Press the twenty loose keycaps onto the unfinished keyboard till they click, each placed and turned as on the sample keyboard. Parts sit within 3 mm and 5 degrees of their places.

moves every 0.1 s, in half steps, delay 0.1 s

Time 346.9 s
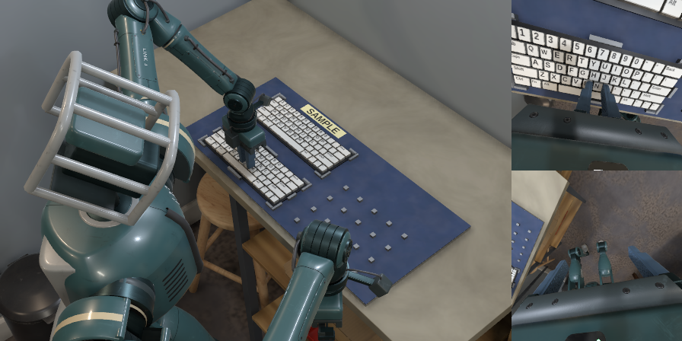C546 R512780424500600500495500400110e477735358 L474842581499600501561501421008e423733591

hold
hold
hold
L500502500
L498508499
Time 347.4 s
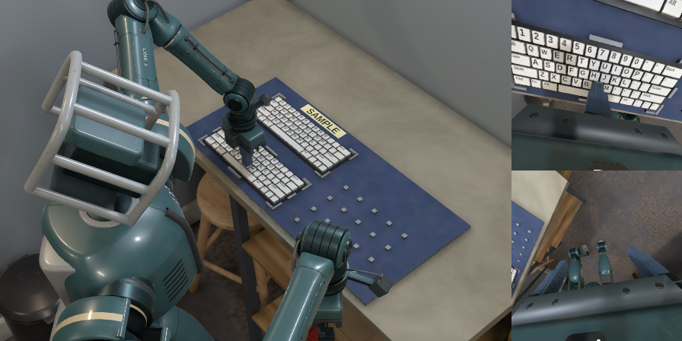C546 R512780424500600500495500400110e477735358 L474842581499600501561501421000e423733591

L500516497
L500520497
L500522500
hold
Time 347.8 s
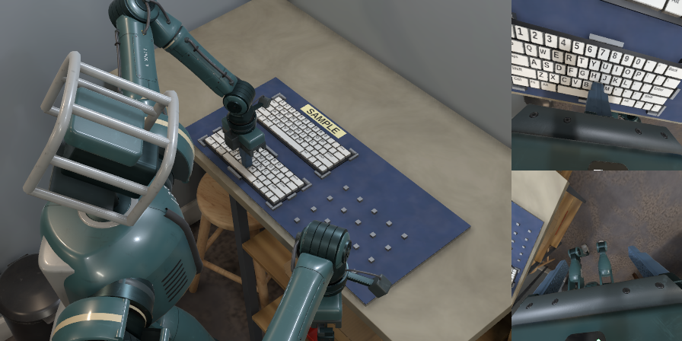C546 R512780424500600500495500400110e477735358 L473843581500600501561501421000e424733592

hold
hold
L501500498
L498476499499500502540
L484434500500500500540
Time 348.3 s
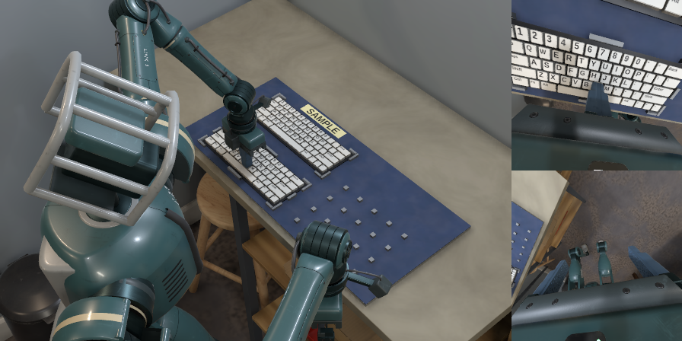C546 R512780424500600499495499400110e477735358 L474841581499600501561501421000e423732591

L466396503500500500540
L453380502500500500540
L453384502500500500540e393458428
L465416502500500500540e412490452
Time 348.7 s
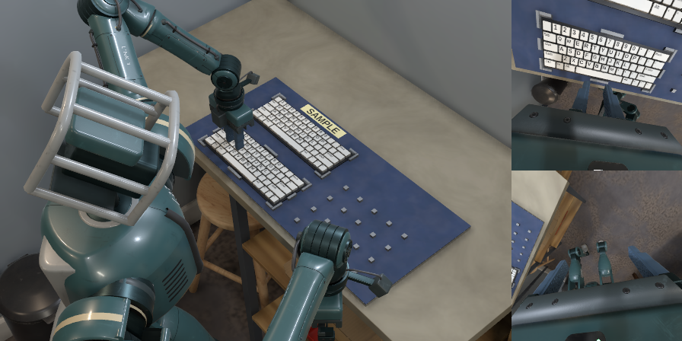C546 R512780424500600500495500400110e477735358 L465818581499600501561501421034e405719578

L479456500497500500540e447508479
L492486501499500502540e481508494
L499496502499500502540
L500498500500500500540
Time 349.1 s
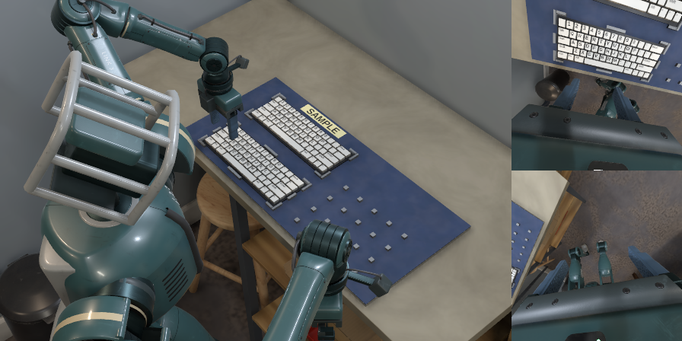C546 R512780424500600500495499400110e477735358 L462813581499600500561501421070e398721575

L500500500500500500539
hold
hold
hold
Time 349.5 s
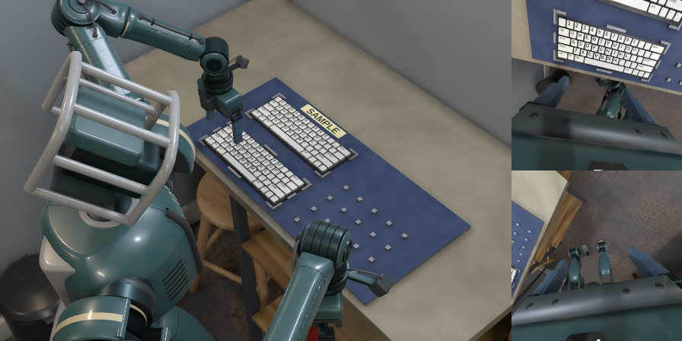C546 R512780424500600500495500400110e477735358 L462813581499600500561501421106e398721575

hold
hold
hold
hold
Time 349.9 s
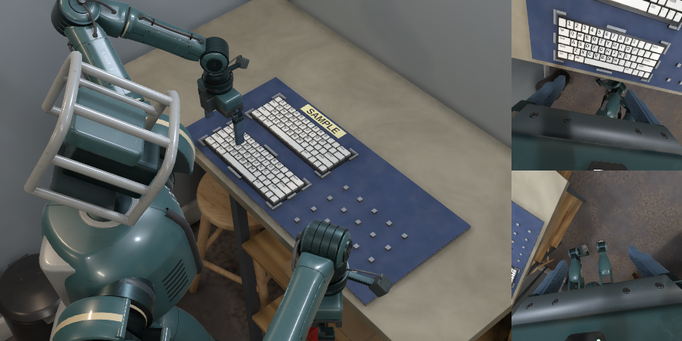C546 R512780424500600500495500400110e477735358 L462813581499600500561501421109e398721575

hold
hold
hold
hold
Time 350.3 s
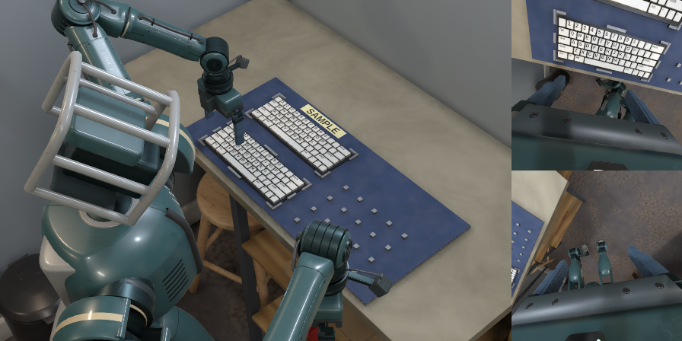C546 R512780424500600500495500400110e477735358 L462813581499600500561501421109e398721575

done
